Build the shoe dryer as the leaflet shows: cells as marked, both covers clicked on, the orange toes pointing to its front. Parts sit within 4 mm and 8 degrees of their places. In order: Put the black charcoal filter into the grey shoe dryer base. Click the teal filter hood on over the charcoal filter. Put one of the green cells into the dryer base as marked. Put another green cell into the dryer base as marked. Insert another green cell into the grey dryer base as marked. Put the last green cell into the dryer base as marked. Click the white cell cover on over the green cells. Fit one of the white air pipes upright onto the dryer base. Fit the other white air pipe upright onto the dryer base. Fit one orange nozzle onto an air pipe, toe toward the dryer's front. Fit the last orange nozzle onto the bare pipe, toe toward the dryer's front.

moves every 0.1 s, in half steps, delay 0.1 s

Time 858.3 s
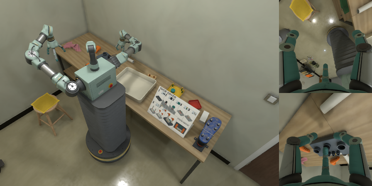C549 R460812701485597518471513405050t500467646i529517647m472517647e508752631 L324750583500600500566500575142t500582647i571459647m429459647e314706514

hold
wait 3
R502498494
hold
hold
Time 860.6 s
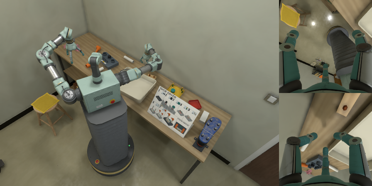C549 R544813637494598521438513423050t500467646i529517647m472517647e563752552 L372751579501600499589500545142t500582647i571459647m429459647e339706516

B460489443
B468491454
B481494471
R477500516
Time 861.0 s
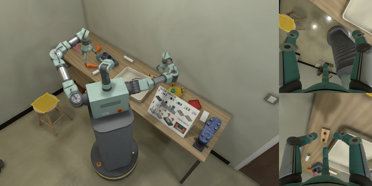C549 R578812607496597524428514432050t500467646i529517647m472517647e581751527 L400748571499600501595501532142t500582647i571459647m429459647e354706519

hold
hold
hold
hold
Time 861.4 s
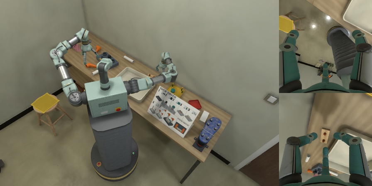C549 R575813611497597522428513432050t500467646i529517647m472517647e582753525 L397751576501600499595500532142t500582647i571459647m429459647e356707520

hold
hold
hold
hold
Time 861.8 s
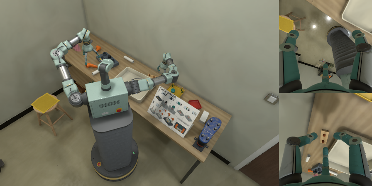C549 R578812608497597523428513432050t500467646i529517647m472517647e583752524 L400749574500600500595500532142t500582647i571459647m429459647e356706520

hold
hold
hold
R522490473498498499500t500497500i502501500m497501500 L500496494
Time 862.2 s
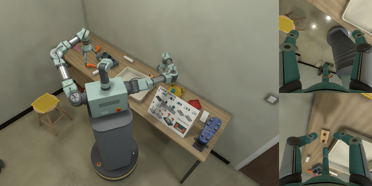C549 R577812609497597523428513432050t500467646i529517647m472517647e583752524 L399750575500600500595500532142t500582647i571459647m429459647e356706520

R541486452493496498500t500495500i505503500m495503500
R565496428489494497500
R578514412487492497500
R585536408484490496500
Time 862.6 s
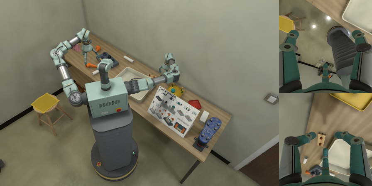C549 R586812599497598517430511429060t500462646i533519647m467519647e586745518 L399750574500600500595500532142t500582647i571459647m429459647e356706520

R585554408484490496500
R580572414482490496500
R575582419482492496500
R567586428484492496500
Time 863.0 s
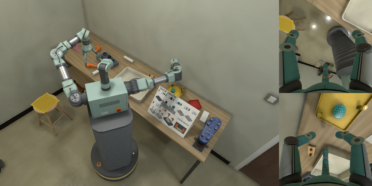C549 R599822585498600509434505425061t500462646i534519647m467519647e587740514 L399750574500600500595500532142t500582647i571459647m429459647e356706520

R559586436487492497500 L499498496
R546574448491494498500
R531556462
R517530477
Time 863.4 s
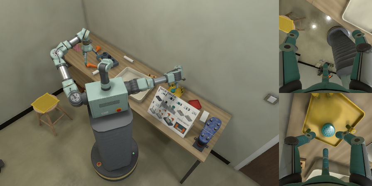C549 R610838574499600501437500422061t500462646i534519647m467519647e586745516 L399750574500600500595500532142t500582647i571459647m429459647e356706520

R508510490499500498500
R500500494
hold
hold
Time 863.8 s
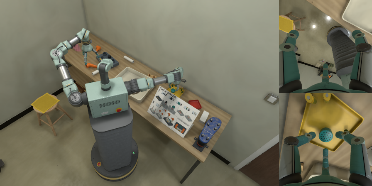C549 R611840573500600500437500422061t500462646i534519647m467519647e586746516 L399750574500600500595500532142t500582647i571459647m429459647e356706520

hold
hold
R498496499
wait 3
R495514497
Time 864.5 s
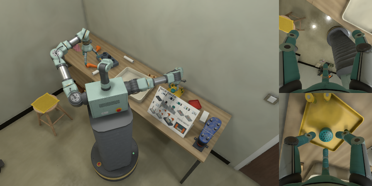C549 R611840574500600500437500422061t500462646i534519647m467519647e586746516 L399750574500600500595500532142t500582647i571459647m429459647e356706520

R491528496
R492540494
R495536495500498500500
R497530497
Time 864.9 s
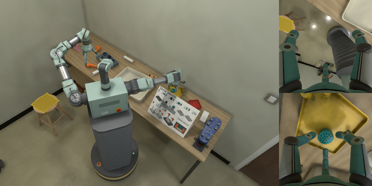C549 R610846573500600500438500422061t500462646i534519647m467519647e586750518 L399750574500600500595500532142t500582647i571459647m429459647e356706520

R498524499
R499514496
hold
R499498496
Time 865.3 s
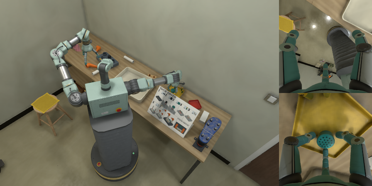C549 R610850573500600500438500421061t500462646i534519647m467519647e585752519 L399750574500600500595500532142t500582647i571459647m429459647e356706520

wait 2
Rt500504501i495497500m504497500
hold
Rt500505500i495497500m505497500
Rt500506500i495497500m505497500
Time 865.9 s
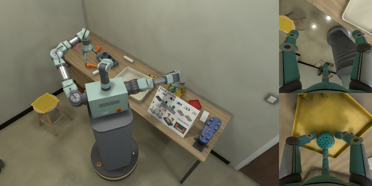C549 R610850573500600500438500421055t500465647i531518647m469518647e585752519 L399750574500600500595500532142t500582647i571459647m429459647e356706520

Rt500506500i495497500m505498500
Rt500506500i495497500m505498500
Rt500502499i498499499m501499499
Rt500513495i484491493m515491494
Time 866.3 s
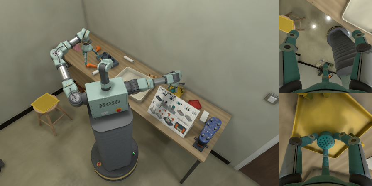C549 R610849573500600500438500421046t500470648i527516648m474516647e585752519 L399750574500600500595500532142t500582647i571459647m429459647e356706520

Rt500524490i471483484m528483485
Rt500531484i463478475m536479476
Rm535480477
Ri465478477
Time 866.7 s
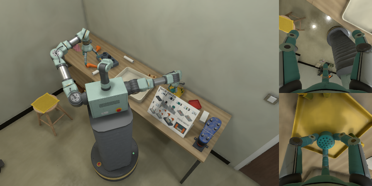C549 R610850573500600500438500421042t500471646i525516646m475514646e585752519 L399750574500600500595500532142t500582647i571459647m429459647e356706520

Rt500529486i465477477
hold
hold
R499486496
R499472496
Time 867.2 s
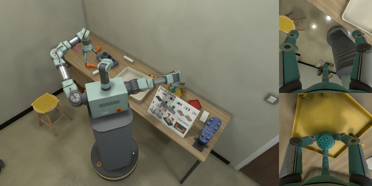C549 R610849573500600500438500421042t500472646i525516646m475514646e585752519 L399750574500600500595500532142t500582647i571459647m429459647e356706520

R499454496
R494438500
R474424509498494501500
R448418520497488503500i466476476m535481477
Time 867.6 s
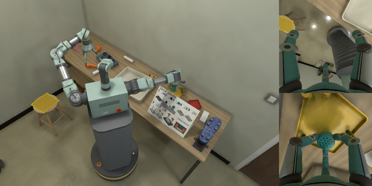C549 R610842574500600500438500421042t500472646i525516646m475514646e586748517 L399750574500600500595500532142t500582647i571459647m429459647e356706520

R420420532493482504500
R403424539493478506500
R396428539491478506500
R403430533493478506500
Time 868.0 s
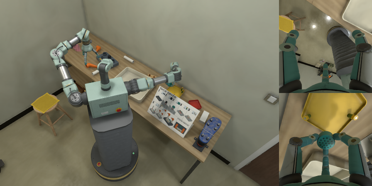C549 R594827580497600496449495414041t500472646i526516646m476515646e586744517 L399750574500600500595500532142t500582647i571459647m429459647e356706520

R421440522495482504500
R442454514497488503500
R468474505
R485488500499498502500
